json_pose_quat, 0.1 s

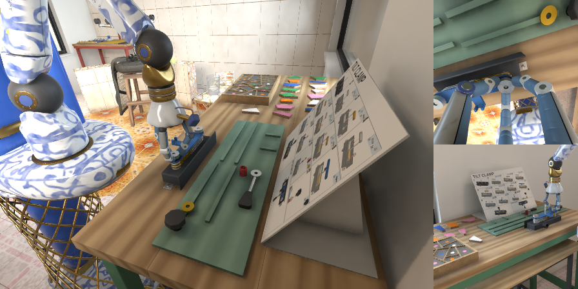R 405 55 928, 0 0 -100, -73 -69 0, 23, tips 0 -20 146, 17 10 146, -17 10 146. Base. Camera 704 -356 1246, -34 79 -52, 93 36 -6
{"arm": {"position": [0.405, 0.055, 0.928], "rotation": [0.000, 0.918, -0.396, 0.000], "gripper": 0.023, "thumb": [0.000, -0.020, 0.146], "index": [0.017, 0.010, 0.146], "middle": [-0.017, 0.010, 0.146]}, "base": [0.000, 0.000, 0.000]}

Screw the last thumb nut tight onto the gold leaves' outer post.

{"arm": {"position": [0.403, 0.055, 0.928], "rotation": [0.002, 0.843, -0.538, -0.002], "gripper": 0.010, "thumb": [0.000, -0.018, 0.145], "index": [0.015, 0.010, 0.146], "middle": [-0.016, 0.008, 0.146]}}
